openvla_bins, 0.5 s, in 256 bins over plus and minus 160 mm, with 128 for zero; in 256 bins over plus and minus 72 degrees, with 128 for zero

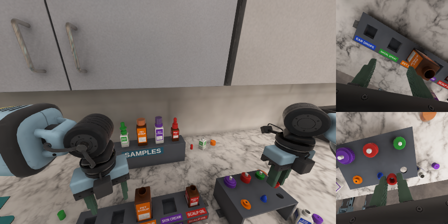R 332 212 346, 0 94 34, 98 -7 19, 20. L -156 240 304, 0 94 35, 88 -16 44, 64. Base. Camera 472, 0 -94 -34

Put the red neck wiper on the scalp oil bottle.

36 111 130 128 128 128 0 128 128 128 128 128 128 148 128 128 128
